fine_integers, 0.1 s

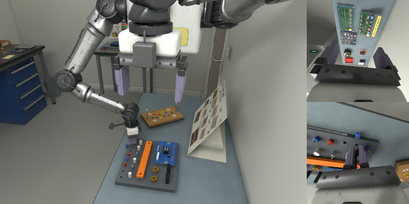R 145 -134 58, 0 0 -100, -89 -46 0, 10. L 609 89 607, 0 0 -100, 0 100 0, 94. Base. Camera 948 179 779, -84 -21 -50, -24 97 0
14533,-13366,5811,-26865,16259,-40,1046,60901,8949,60665,-19,31408,-2,9400,0,0,0

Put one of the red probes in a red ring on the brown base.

11572,-12693,8093,-27210,15669,-39,647,60879,8946,60640,-15,31413,3,9400,3,1,0
